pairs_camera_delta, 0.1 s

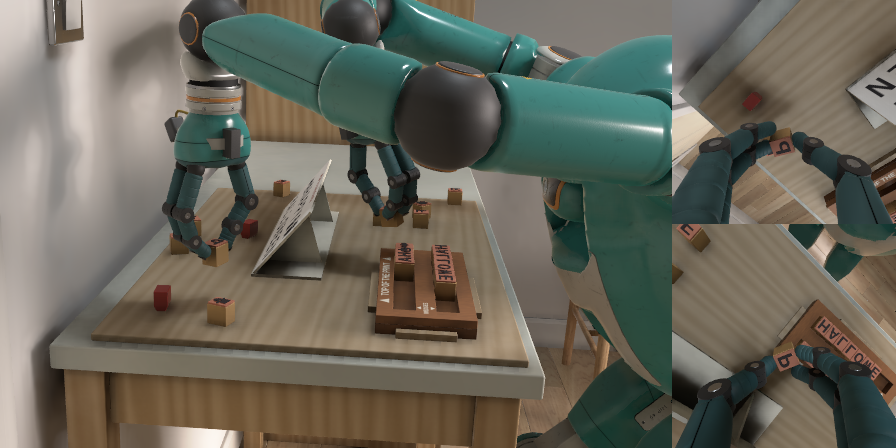R 66 -25 1139, 20 94 27, 62 9 -78, 17, tips 0 -16 145, 12 20 147, -12 15 146. L -140 18 978, -4 96 27, 75 -15 65, 18, tips 0 17 145, 12 -16 146, -12 -19 147. Base. Camera 382, 3 -96 -28

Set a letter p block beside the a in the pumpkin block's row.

R: position x=+5 y=+20 z=-51 rotation rx=-3.5 ry=-12.1 rz=-5.4 grip=-15 thumb thumb_x=+0 thumb_y=+3 thumb_z=-1 index index_x=+0 index_y=-5 index_z=-1 middle middle_x=+0 middle_y=+1 middle_z=+0 | L: position x=+0 y=+0 z=+0 grip=-15 thumb thumb_x=+0 thumb_y=-3 thumb_z=-1 index index_x=+0 index_y=+0 index_z=+0 middle middle_x=+0 middle_y=+4 middle_z=-1 | base forward=+0 left=+0 turn_left=+0.0
